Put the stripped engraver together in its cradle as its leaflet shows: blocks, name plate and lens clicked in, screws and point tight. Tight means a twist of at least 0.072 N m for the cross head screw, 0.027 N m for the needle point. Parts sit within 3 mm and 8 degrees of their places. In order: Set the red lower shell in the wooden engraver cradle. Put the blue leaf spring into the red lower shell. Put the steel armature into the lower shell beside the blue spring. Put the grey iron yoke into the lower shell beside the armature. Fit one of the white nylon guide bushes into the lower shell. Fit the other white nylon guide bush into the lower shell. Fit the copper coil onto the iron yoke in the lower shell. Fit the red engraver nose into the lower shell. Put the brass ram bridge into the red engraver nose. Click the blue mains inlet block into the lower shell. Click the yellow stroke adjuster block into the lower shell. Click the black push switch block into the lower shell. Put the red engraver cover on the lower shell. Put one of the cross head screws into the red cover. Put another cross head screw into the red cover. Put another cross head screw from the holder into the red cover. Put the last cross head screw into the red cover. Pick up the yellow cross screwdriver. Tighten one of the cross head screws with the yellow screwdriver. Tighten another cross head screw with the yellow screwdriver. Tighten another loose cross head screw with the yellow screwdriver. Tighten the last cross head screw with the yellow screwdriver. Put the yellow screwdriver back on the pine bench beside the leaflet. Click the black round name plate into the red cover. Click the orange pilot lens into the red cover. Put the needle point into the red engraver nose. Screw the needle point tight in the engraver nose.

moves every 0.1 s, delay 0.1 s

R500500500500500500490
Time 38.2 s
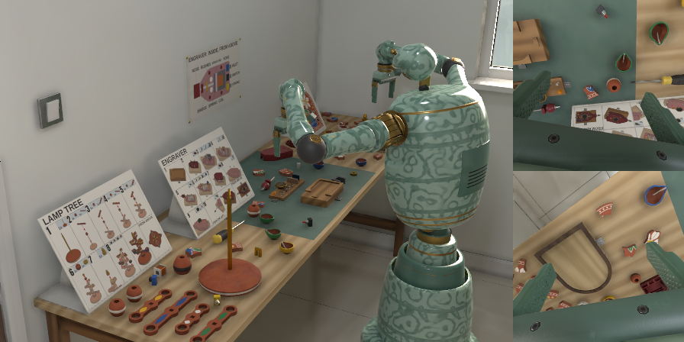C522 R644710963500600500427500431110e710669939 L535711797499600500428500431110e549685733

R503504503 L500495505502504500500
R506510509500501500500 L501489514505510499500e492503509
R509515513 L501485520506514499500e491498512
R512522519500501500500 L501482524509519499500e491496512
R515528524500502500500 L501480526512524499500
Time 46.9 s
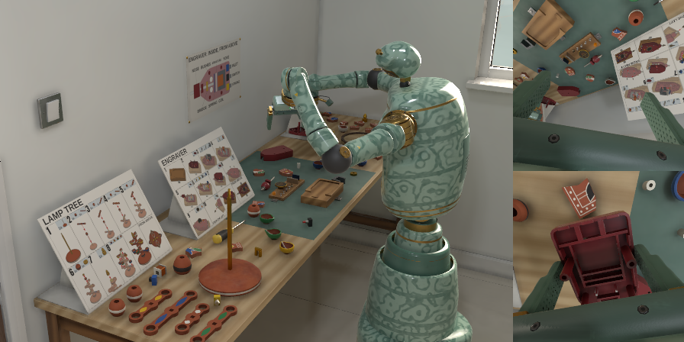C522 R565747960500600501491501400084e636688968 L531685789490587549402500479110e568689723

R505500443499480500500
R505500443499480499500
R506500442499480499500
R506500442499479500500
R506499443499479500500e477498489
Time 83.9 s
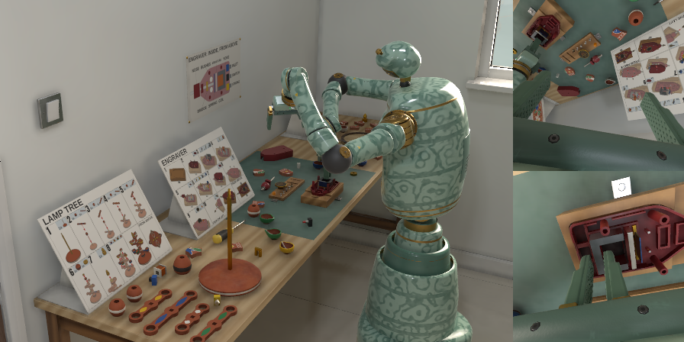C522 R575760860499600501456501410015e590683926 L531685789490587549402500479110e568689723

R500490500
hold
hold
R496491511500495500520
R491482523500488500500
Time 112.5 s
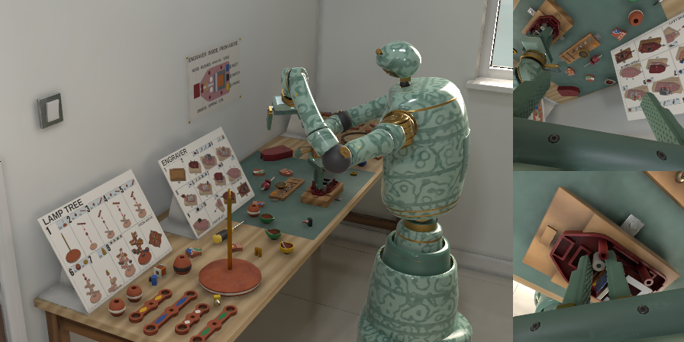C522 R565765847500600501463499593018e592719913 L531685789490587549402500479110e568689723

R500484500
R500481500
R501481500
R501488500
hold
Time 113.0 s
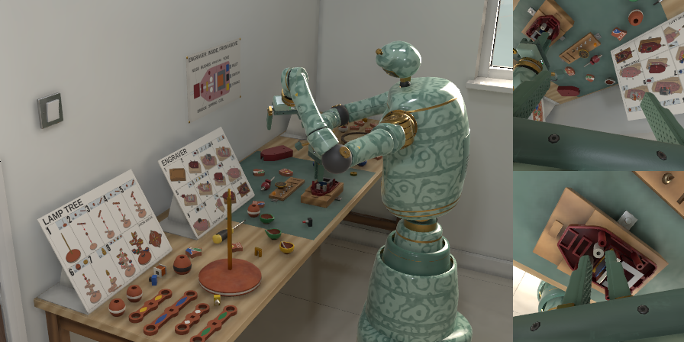C522 R565756847499600500463499593018e590712914 L531685789490587549402500479110e568689723

hold
R492492503500514499524
R484484505500528500500
R481484506500533500500
R482489505500534500500
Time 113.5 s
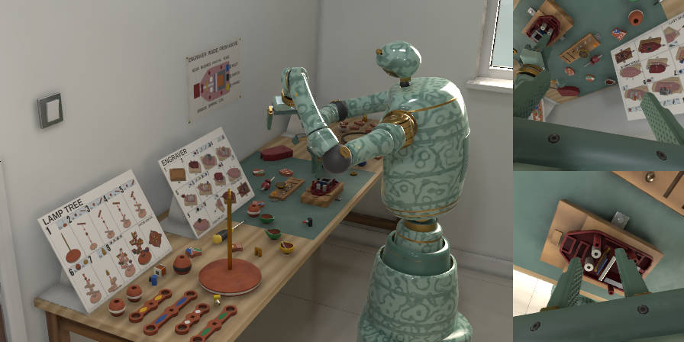C522 R561752848500600500489500599042e588705914 L531685789490587549402500479110e568689723

R482492505500534500500e497487499
R483494505500534500500e497490498
R484496505500534500500
R484497505500534500500
R484498505501534500500
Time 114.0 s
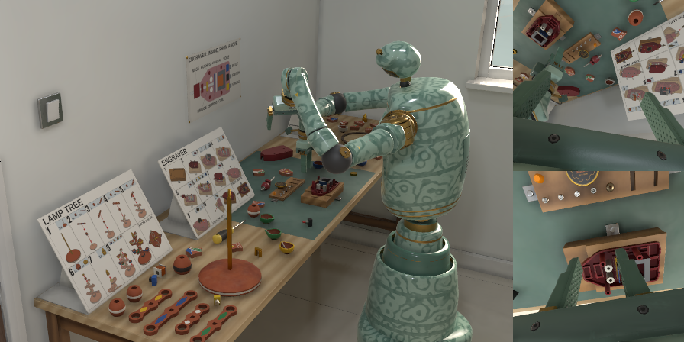C522 R552749851500600500545500589042e586700914 L531685789490587549402500479110e568689723

R485498505501534500500
R485499505500534501500
R485499505500534501500
R484499505500534500500
R484499504500534500500
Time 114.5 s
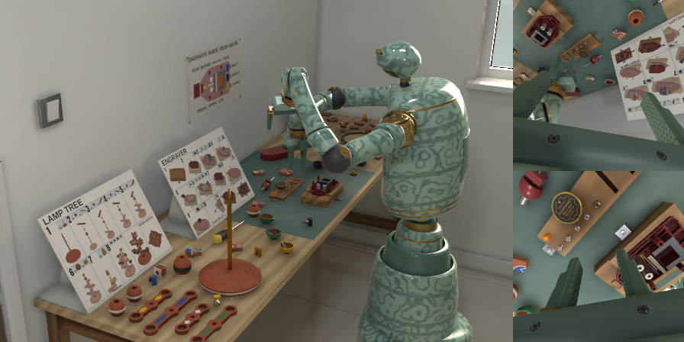C522 R543748854500600500593500538042e585693911 L531685789490587549402500479110e568689723

R483500505500534500500
R482500506500534500500
R481500506500534500500
R479499506501533501500
R476499507500527501500
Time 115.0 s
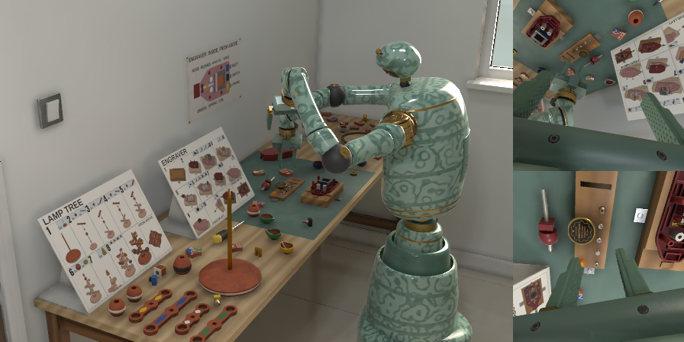C522 R532748857501600500597499474042e583690906 L531685789490587549402500479110e568689723

R476500508500520501500
R485500505500511500500
hold
hold
hold
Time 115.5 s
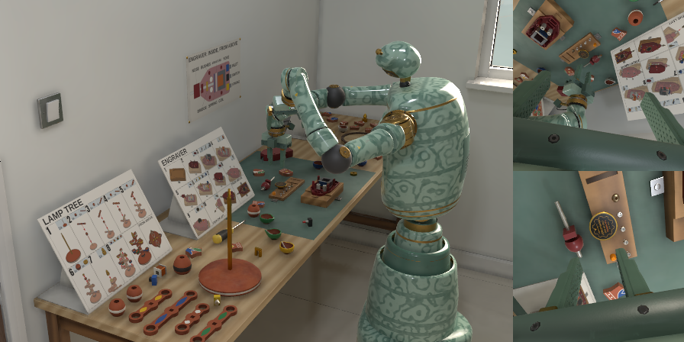C522 R524748859501600500587499450042e583690901 L531685789490587549402500479110e568689723

R500500500
B501503500
B501507500
B502512500
B504518500
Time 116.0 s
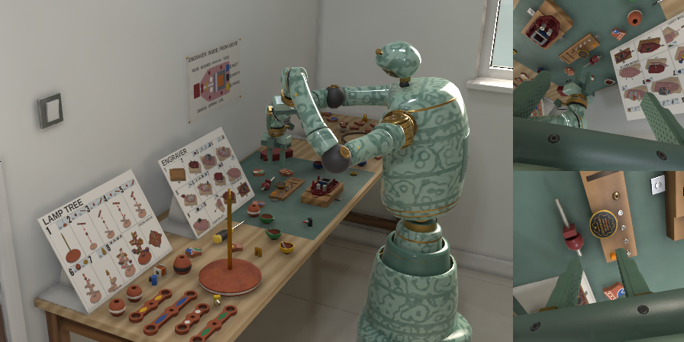C522 R524748858501600500587499451042e582690900 L530685788490587549402500479110e567689722

B505523499
B505527499
B506532500
B508537500
B509542499
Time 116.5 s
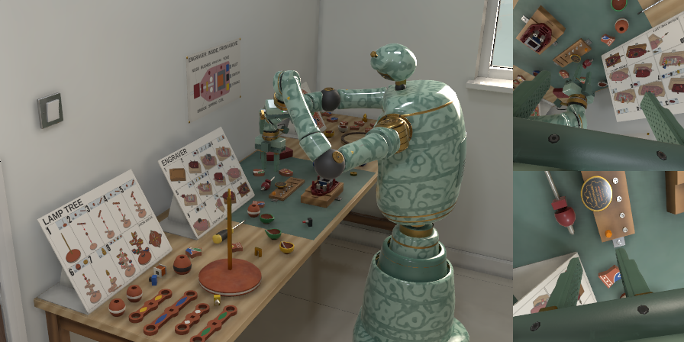C522 R516748845501600500587499451042e573690884 L523684774490587549402500479110e559689706

B509546499
B510549499
B511552499
B511555499
B511558499
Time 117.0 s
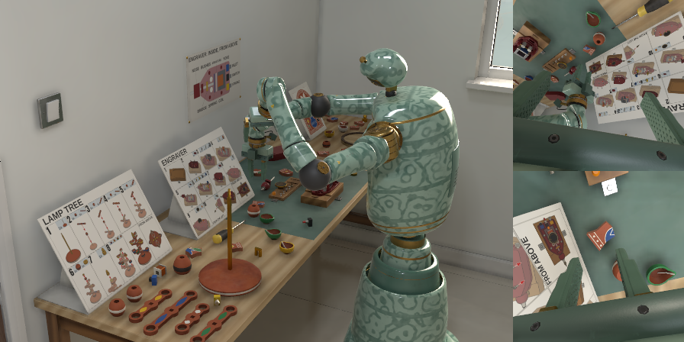C522 R505748825501600500587499450042e563690866 L511684754490587549402500480110e548689688

B512561499
B513563499
B513564499
B513566499
B514566499
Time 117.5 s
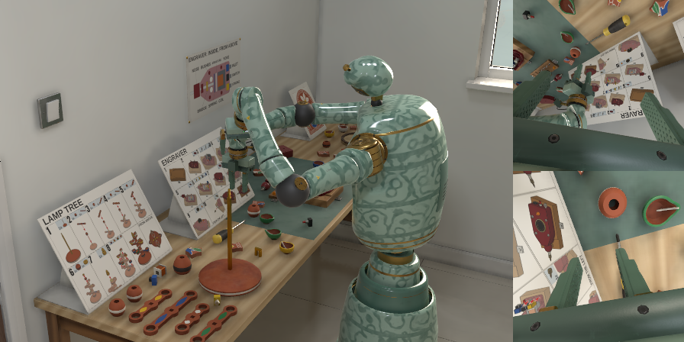C522 R488748796501600500587499450042e547690837 L494685725490587549402500480110e530689659

B514566499
B513567499
B513567499
B513565500
B513563500
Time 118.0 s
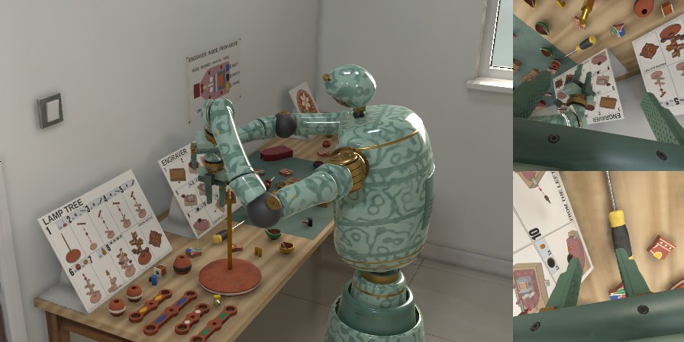C522 R469748764501600500586499450042e528690805 L475685693490587549402500480110e512689627

B513562499
B512560499
B511557499
B511554499
B511551499
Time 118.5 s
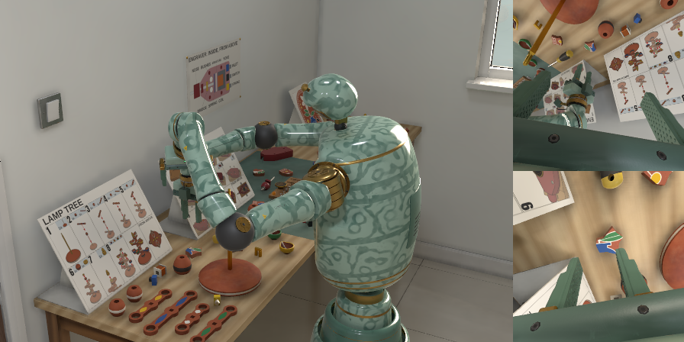C522 R453748735501600500586499450042e512690776 L458685664491587549402500481110e494689598

B510548499
B509544499
B508539500
B507534500
R501499501 B506530499
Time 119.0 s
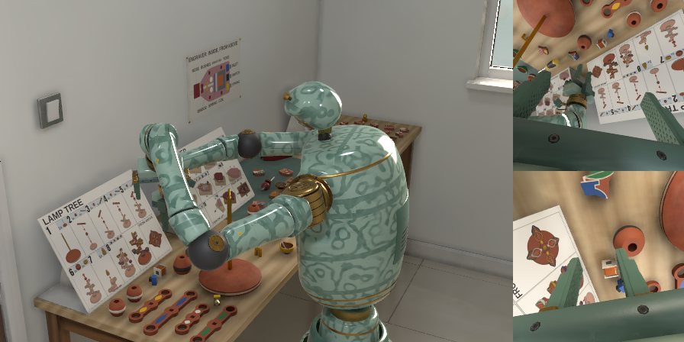C522 R439748712501600500586499449042e497690751 L444685641491587549402500481110e479689573

B505526499
B504521500
B503515500
B502510500
hold
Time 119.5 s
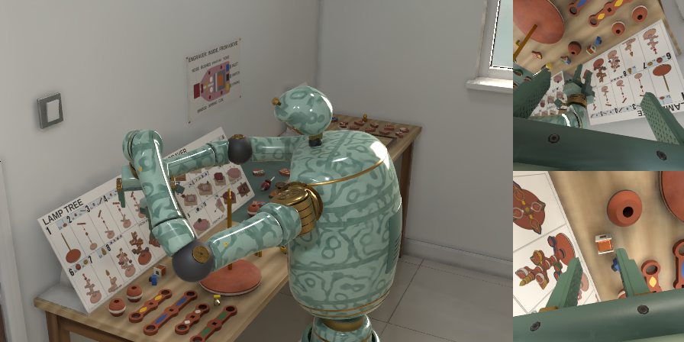C522 R433748702501600500586499449042e492690742 L438685631491587549402500481110e474689564

hold
hold
R501513496
R500527492500501500500
R500531491500501501500
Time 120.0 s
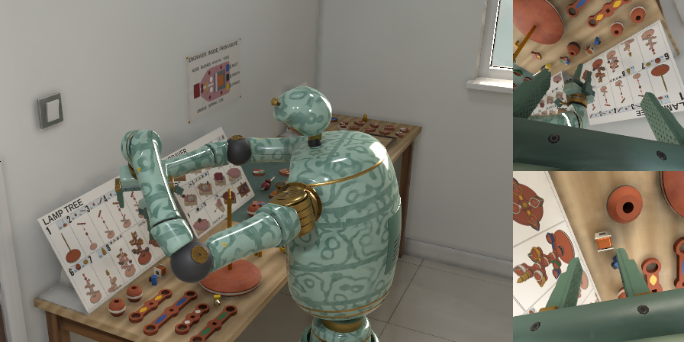C522 R433752700501600500586499449042e492693740 L438685631491587549402500481110e474689564

R500528493
R501524495
R500519497
R500515499
R501513499
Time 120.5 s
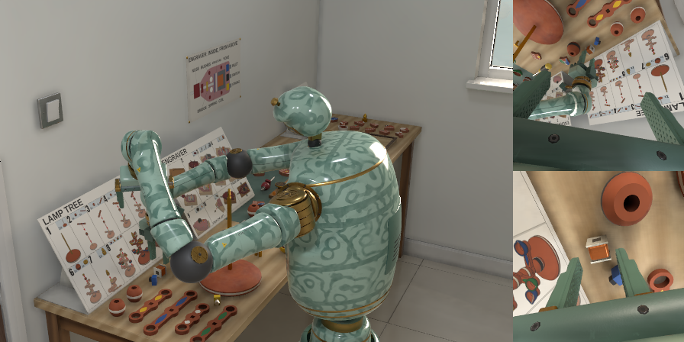C522 R432765698500600500586500448042e492699736 L438685631491587549402500481110e474689564

R500511500
R500510500
R501506500
hold
hold
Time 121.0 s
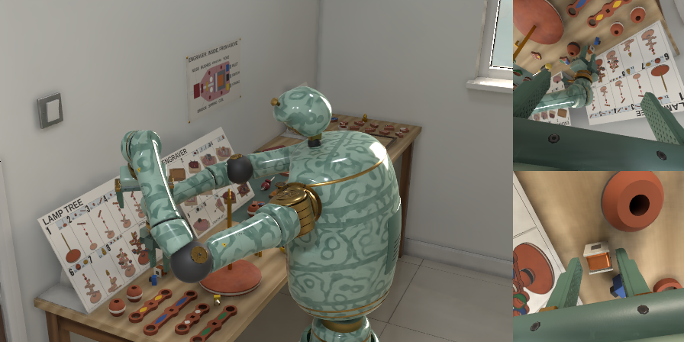C522 R432771697500600500586500448042e493703734 L438685631491587549402500481110e474689564

R500499500500501500500
hold
hold
R501499500500500500497
hold
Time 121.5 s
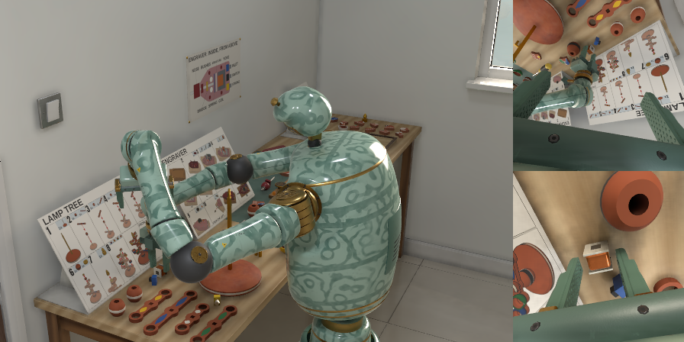C522 R432771697500600500585500448042e493703734 L438685631491587549402500481110e474689564

R500500500500500500497
R500500500
R501499500500500500497
hold
R500499500500500501497
